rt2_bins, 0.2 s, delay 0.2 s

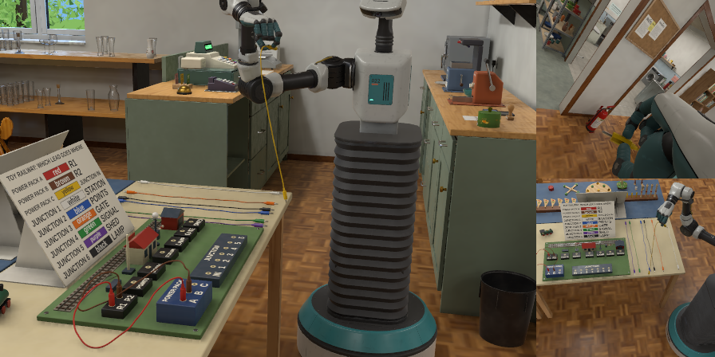R 489 -329 1286, 24 32 -92, 57 72 40, 0, tips 18 35 106, 20 56 108, 7 45 62, -10 43 55, -22 42 50. Base. Camera 2408 41 1416, -95 -18 -26, -20 98 2

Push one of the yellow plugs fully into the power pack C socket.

0 128 128 128 128 128 128 255 128 128 128 128 128 128 128 128 128 128 128 128 128 128 128 128 128 128
